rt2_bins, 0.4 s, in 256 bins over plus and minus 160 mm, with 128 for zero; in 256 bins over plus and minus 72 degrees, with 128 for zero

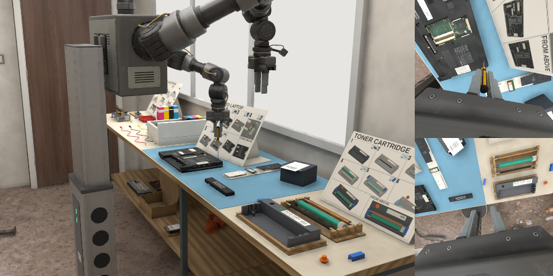R 449 -290 1242, 0 0 -100, -1 -100 0, 30. L 556 199 959, 0 0 -100, 84 -54 0, 14. Base. Camera -498 -1609 1457, 47 85 -24, 88 -48 0

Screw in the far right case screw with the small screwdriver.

0 128 128 128 128 128 128 186 130 128 127 128 128 215 255 128 128 128
